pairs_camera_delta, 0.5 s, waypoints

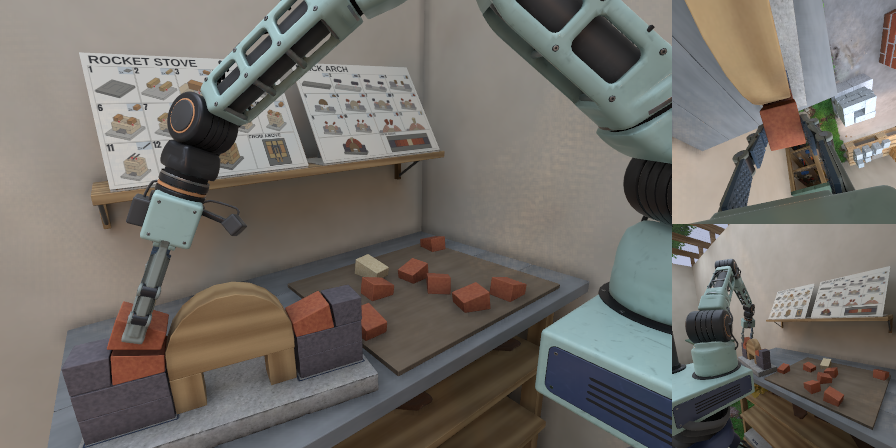R -275 128 497, -36 93 10, 37 24 -90, 55. Base. Camera 1222, -5 -96 -27

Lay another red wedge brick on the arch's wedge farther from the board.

position x=+3 y=+9 z=+4 rotation rx=+0.0 ry=+0.0 rz=-0.1 grip=-9 | base forward=+0 left=+0 turn_left=+0.0
